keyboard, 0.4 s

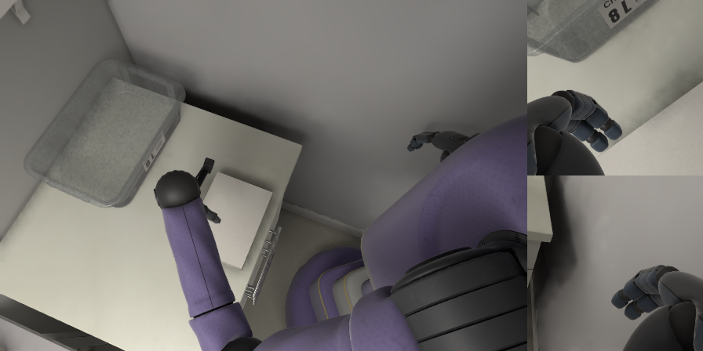R 387 731 334, -4 99 -14, -39 11 92, 83, tips 17 -11 104, 26 92 107, 7 92 107. L -119 766 216, 48 86 -15, 83 -50 -24, 66, tips 17 1 105, 26 -81 107, 7 -81 107. Camera 1793, 2 92 38, 100 -2 0

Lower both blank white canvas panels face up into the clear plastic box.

L> a2 f12 s2 k1 q3 l1
